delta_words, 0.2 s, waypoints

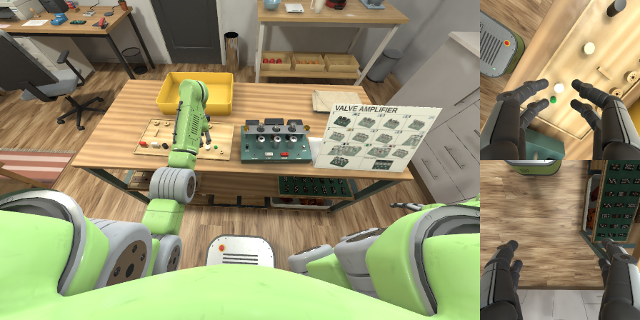R 600 609 92, 0 100 0, 1 0 100, 126, tips 18 -74 147, 18 74 147, -18 74 147, -18 -74 147. L -183 591 470, -12 99 2, -51 -8 86, 35, tips 18 25 147, 18 -26 146, -18 -26 147, -18 26 146. Base. Camera 1477, 0 86 52, 100 0 0

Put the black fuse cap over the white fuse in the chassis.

R right 0i500500500m500500500r500500500 L left 47 down 2 away 5 tipnear 1 cw 9 tipleft 3t500500500i500500500m500500500r500500500
